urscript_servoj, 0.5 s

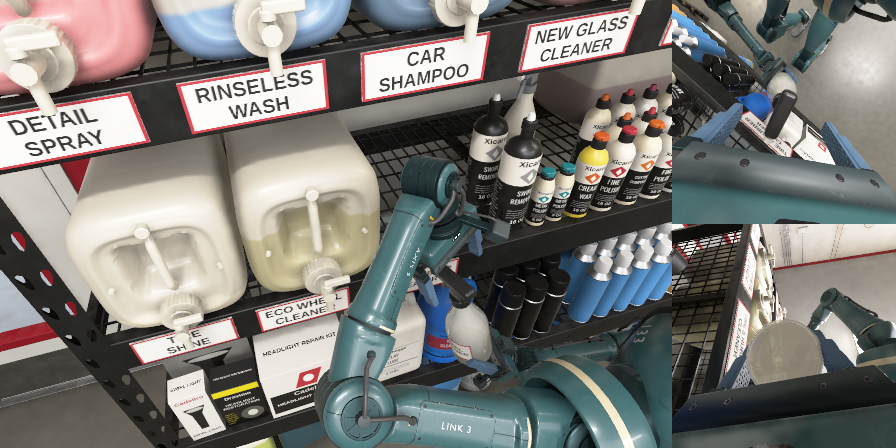R joints 35 4 -86 84 31 46 3, 304 219 775, 7 76 64, -99 12 -3, 77. L joints -33 111 81 108 -42 112 -100, 294 283 1029, -1 -29 -96, -44 86 -25, 110. Torso joints 169. Camera -114 564 1552, 74 -16 -65, -27 -96 -7
servoj([0.6061, 0.0699, -1.4932, 1.4585, 0.5350, 0.8019, 0.0559]) # right
rq_move(76) # right
servoj([-0.5839, 1.9308, 1.4146, 1.8780, -0.7244, 1.9478, -1.7455]) # left
rq_move(1) # left
set_torso([0.169])

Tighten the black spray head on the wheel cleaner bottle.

servoj([0.6063, 0.0690, -1.4926, 1.4591, 0.5353, 0.8017, 0.0556]) # right
rq_move(100) # right
servoj([-0.5829, 1.7814, 1.3407, 1.8594, -0.6457, 1.9163, -1.5087]) # left
